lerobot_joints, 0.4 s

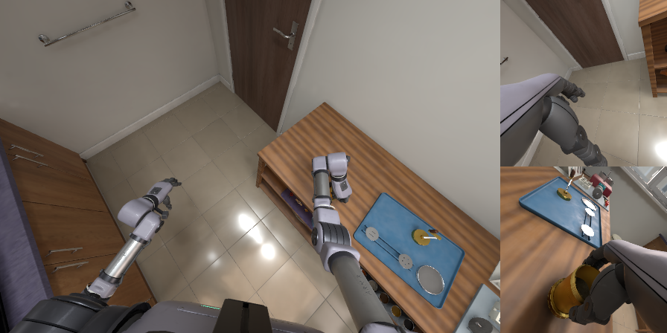R joints 28 2 49 -24 -104 136, 463 -383 69, 0 -1 -100, -74 -67 1, 56, tips 11 9 124, 23 80 125, 5 80 125, -12 43 56, -28 39 51. L joints -35 34 121 13 -46 23, 315 383 117, 0 0 -100, -100 0 0, 96, tips 15 12 123, 26 -105 124, 5 -106 125, -16 -106 122, -40 -102 103. Torso joints 580. Base. Camera 215 9 887, 36 6 -93, 16 -99 0
{"right_j1.pos": 28.5, "right_j2.pos": 2.1, "right_j3.pos": 48.7, "right_j4.pos": -23.9, "right_j5.pos": -104.4, "right_j6.pos": 136.1, "right_grip.pos": 58, "right_thumb_x.pos": 11.4, "right_thumb_y.pos": 8.9, "right_thumb_z.pos": 123.9, "right_index_x.pos": 23.5, "right_index_y.pos": 79.7, "right_index_z.pos": 124.9, "right_middle_x.pos": 5.0, "right_middle_y.pos": 80.0, "right_middle_z.pos": 124.9, "right_ring_x.pos": -11.8, "right_ring_y.pos": 43.0, "right_ring_z.pos": 56.2, "right_little_x.pos": -27.5, "right_little_y.pos": 39.3, "right_little_z.pos": 51.5, "left_j1.pos": -35.5, "left_j2.pos": 33.6, "left_j3.pos": 120.6, "left_j4.pos": 13.3, "left_j5.pos": -46.1, "left_j6.pos": 23.1, "left_grip.pos": 100, "left_thumb_x.pos": 15.0, "left_thumb_y.pos": 12.0, "left_thumb_z.pos": 123.1, "left_index_x.pos": 25.9, "left_index_y.pos": -105.4, "left_index_z.pos": 124.4, "left_middle_x.pos": 5.0, "left_middle_y.pos": -106.2, "left_middle_z.pos": 125.3, "left_ring_x.pos": -16.1, "left_ring_y.pos": -106.3, "left_ring_z.pos": 121.7, "left_little_x.pos": -39.7, "left_little_y.pos": -102.0, "left_little_z.pos": 103.2, "t1.pos": 579.9, "forward.pos": 0.0, "left.pos": 0.0, "turn_left.pos": 0.0}

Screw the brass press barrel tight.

{"right_j1.pos": 24.9, "right_j2.pos": 1.4, "right_j3.pos": 56.1, "right_j4.pos": -28.3, "right_j5.pos": -103.7, "right_j6.pos": 126.6, "right_grip.pos": 70, "right_thumb_x.pos": 12.2, "right_thumb_y.pos": 2.4, "right_thumb_z.pos": 122.9, "right_index_x.pos": 24.5, "right_index_y.pos": 87.1, "right_index_z.pos": 124.9, "right_middle_x.pos": 5.0, "right_middle_y.pos": 87.5, "right_middle_z.pos": 124.4, "right_ring_x.pos": -11.8, "right_ring_y.pos": 41.9, "right_ring_z.pos": 59.0, "right_little_x.pos": -27.6, "right_little_y.pos": 38.3, "right_little_z.pos": 53.8, "left_j1.pos": -35.5, "left_j2.pos": 33.5, "left_j3.pos": 120.5, "left_j4.pos": 13.3, "left_j5.pos": -46.0, "left_j6.pos": 23.0, "left_grip.pos": 100, "left_thumb_x.pos": 15.0, "left_thumb_y.pos": 11.9, "left_thumb_z.pos": 123.1, "left_index_x.pos": 25.9, "left_index_y.pos": -105.4, "left_index_z.pos": 124.4, "left_middle_x.pos": 5.0, "left_middle_y.pos": -106.2, "left_middle_z.pos": 125.3, "left_ring_x.pos": -16.1, "left_ring_y.pos": -106.3, "left_ring_z.pos": 121.7, "left_little_x.pos": -39.7, "left_little_y.pos": -102.0, "left_little_z.pos": 103.2, "t1.pos": 580.3, "forward.pos": 0.0, "left.pos": 0.0, "turn_left.pos": 0.0}
